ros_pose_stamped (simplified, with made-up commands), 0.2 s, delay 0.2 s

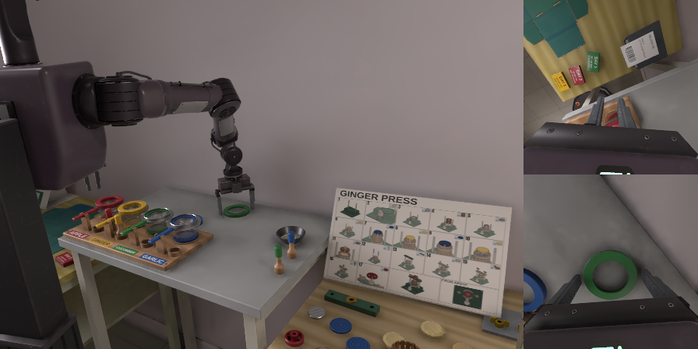R 572 -295 16, 0 -1 -100, 54 -84 0, 110. L 502 244 112, 0 0 -100, 68 -74 0, 24. Base. Camera -748 -776 636, 91 26 -33, 25 -97 -7
right_pose: {position: {x: 0.5717, y: -0.2950, z: 0.0159}, orientation: {x: 0.960, y: 0.280, z: -0.001, w: 0.003}}
right_gripper: {position: 0.1100}
left_pose: {position: {x: 0.5020, y: 0.2440, z: 0.1122}, orientation: {x: -0.932, y: -0.362, z: 0.002, w: 0.000}}
left_gripper: {position: 0.0237}
base: {forward: 0.0000, left: 0.0000, turn_left: 0.000}

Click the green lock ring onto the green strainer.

right_pose: {position: {x: 0.5723, y: -0.2951, z: 0.0142}, orientation: {x: 0.960, y: 0.280, z: 0.001, w: -0.001}}
right_gripper: {position: 0.0867}
left_pose: {position: {x: 0.5019, y: 0.2438, z: 0.1123}, orientation: {x: -0.932, y: -0.362, z: 0.003, w: 0.000}}
base: {forward: 0.0001, left: 0.0000, turn_left: 0.000}
